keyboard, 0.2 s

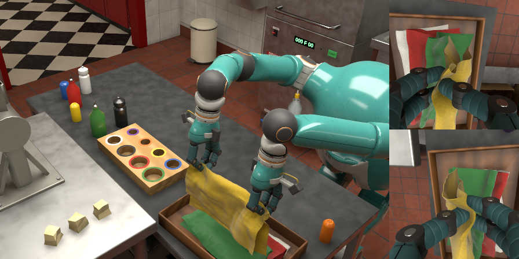R 13 701 826, -13 98 -12, 71 17 68, 0, tips 0 8 141, 12 18 146, -12 23 145. L 152 713 680, -10 99 -9, -72 -14 -68, 0, tips 0 -8 138, 12 -17 145, -12 -16 145. Base. Camera 902, 0 57 82, 100 0 0

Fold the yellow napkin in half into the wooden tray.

R> a9 f10 s7 k1 j1 L> a6 f11 s5 k1 j1
